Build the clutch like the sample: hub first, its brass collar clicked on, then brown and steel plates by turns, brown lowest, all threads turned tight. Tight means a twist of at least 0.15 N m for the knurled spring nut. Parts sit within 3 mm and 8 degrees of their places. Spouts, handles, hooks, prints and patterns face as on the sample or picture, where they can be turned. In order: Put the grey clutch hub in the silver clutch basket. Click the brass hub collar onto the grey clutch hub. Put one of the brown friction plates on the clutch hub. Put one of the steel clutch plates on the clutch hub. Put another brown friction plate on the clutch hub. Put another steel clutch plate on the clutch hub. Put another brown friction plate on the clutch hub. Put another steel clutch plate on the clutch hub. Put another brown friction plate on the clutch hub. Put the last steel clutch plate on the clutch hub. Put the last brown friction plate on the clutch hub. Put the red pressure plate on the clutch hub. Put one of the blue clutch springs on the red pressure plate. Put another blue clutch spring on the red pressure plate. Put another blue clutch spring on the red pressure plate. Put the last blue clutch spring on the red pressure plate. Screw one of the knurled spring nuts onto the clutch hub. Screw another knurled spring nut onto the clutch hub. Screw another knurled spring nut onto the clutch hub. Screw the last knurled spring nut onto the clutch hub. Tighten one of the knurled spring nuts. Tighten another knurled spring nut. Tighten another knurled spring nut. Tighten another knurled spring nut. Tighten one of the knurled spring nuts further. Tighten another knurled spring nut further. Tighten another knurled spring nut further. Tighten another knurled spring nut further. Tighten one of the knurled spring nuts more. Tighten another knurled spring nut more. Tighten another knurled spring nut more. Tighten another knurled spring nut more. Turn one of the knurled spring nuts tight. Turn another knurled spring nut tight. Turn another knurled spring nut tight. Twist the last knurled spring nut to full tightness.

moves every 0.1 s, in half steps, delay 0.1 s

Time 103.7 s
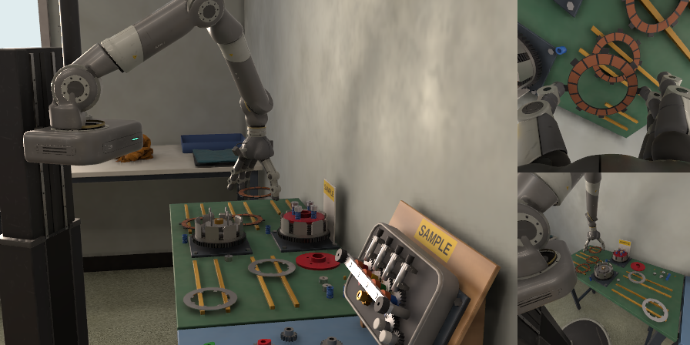C513 R497620725500600501434499575134t500419676i530599675m500576678r470599675e462479669

R456474409500522502500
R456474409498522502500
R456474411498522500500
R456474411498522500500
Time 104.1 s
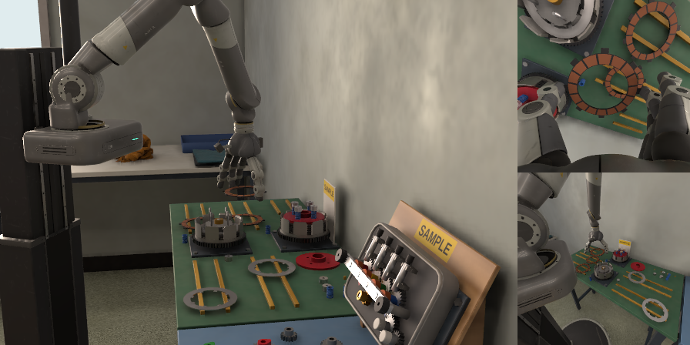C513 R487614704500600501448499585134t500419676i530599675m500576678r470599675e453466658

R456474411500522502500
R458474411500520502500
R459480413498520502500
R464496427498520502500
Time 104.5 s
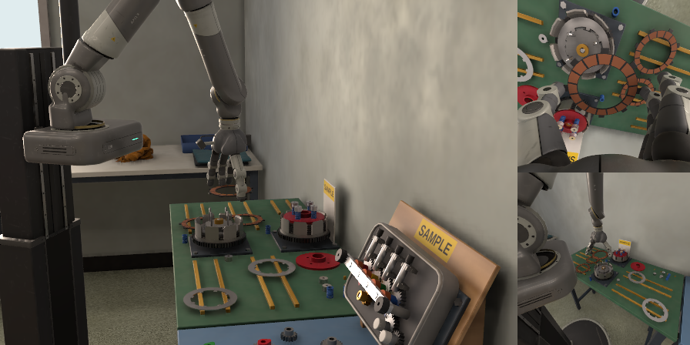C513 R477608685500600501462499593134t500419676i530599675m500576678r470599675e442456648

R473512442498520500500
R482528457498518500500
R486540471500514502500
R491546483500512502500
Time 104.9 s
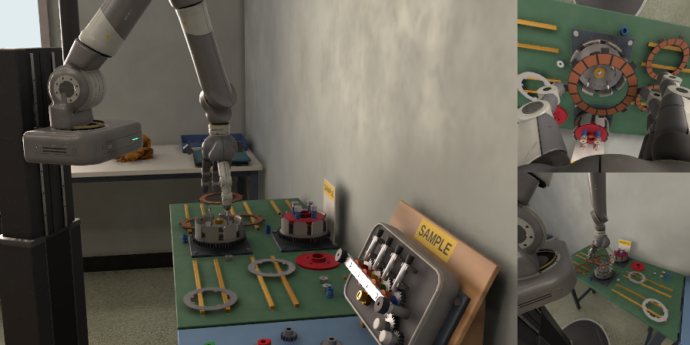C513 R472612673500600501476499597134t500419676i530599675m500576678r470599675e439453644

R495546488500512500500
R498538494
R498524498498504500500
R498512498
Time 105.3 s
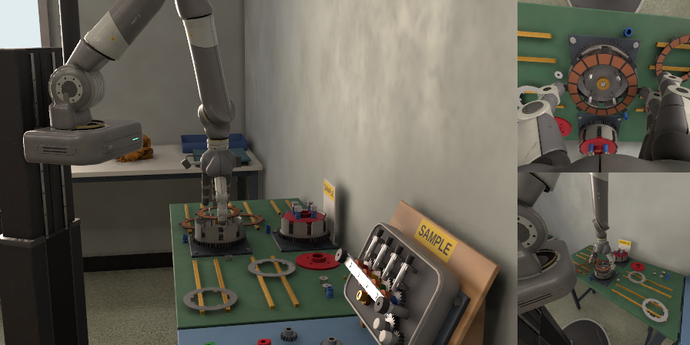C513 R470621671500600501483499599134t500419676i530599675m500576678r470599675e446458648

hold
hold
hold
hold
hold
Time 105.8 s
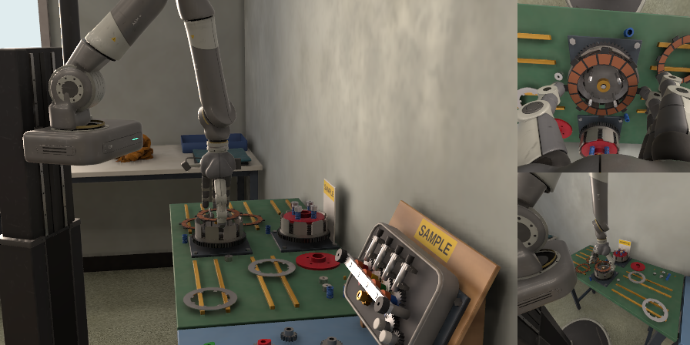C513 R470622670499600500484500599134t500419676i530599675m500576678r470599675e447459649

hold
R502506500500500502500
R502512502500502504500
R502516502
R500520500
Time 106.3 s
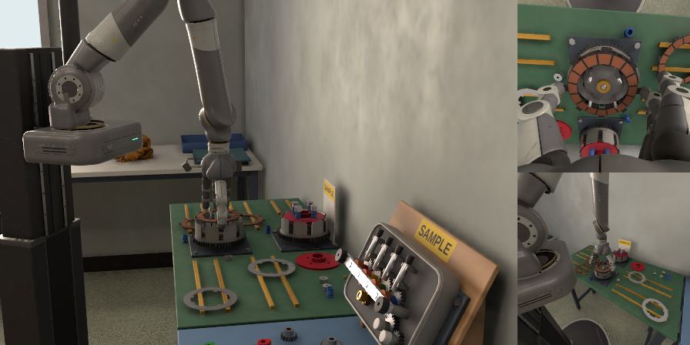C513 R471624670498600500485499599134t500419676i530599675m500576678r470599675e448461649

R498520500
R500520500
R502518500
R500516500
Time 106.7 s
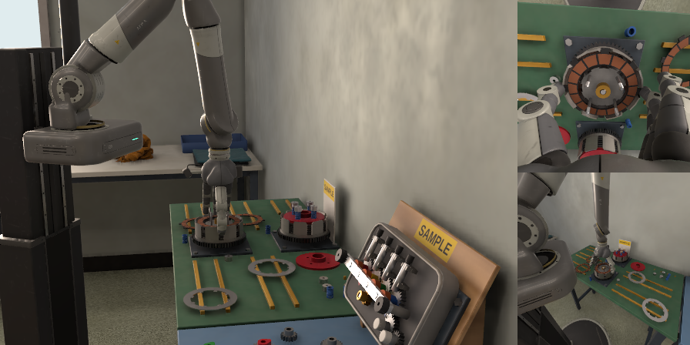C513 R471628671498600501485499599134t500419676i530599675m500576678r470599675e452464651

R498512500
R500508500
R500504500
R500502500
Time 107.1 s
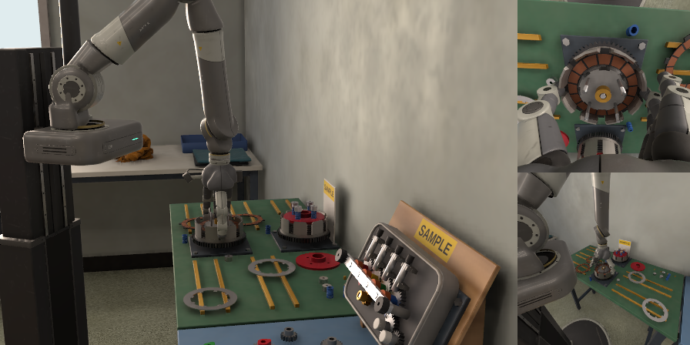C513 R471631671498600501485499599133t500419676i530599675m500576678r470599675e454466653

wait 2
Rt500505501i500499500m500493501r500499500
Rt500502500m500498500
Rt500499500i500501500m500501500r500501500
Rt500498500i500501500m500502500r500501500
Rt500496501m500503501
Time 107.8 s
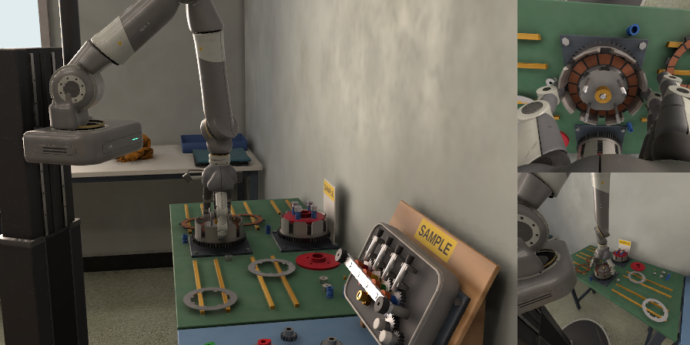C513 R471631671498600500485499599136t500418676i530599675m500577678r470599675e454466654

Rt500495501m500504501
Rt500497500i500512492m500506500r500512492
Ri500519488r500519488
Ri500520487r500520487
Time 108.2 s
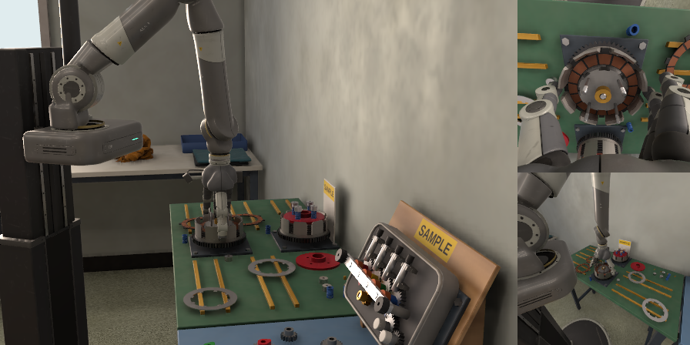C513 R471631671498600500485499599147t500413676i530605672m500583678r470605671e454466654

Ri500514490r500514490
Rt500499500
Ri500504496r500504496
Ri500503497r500503497
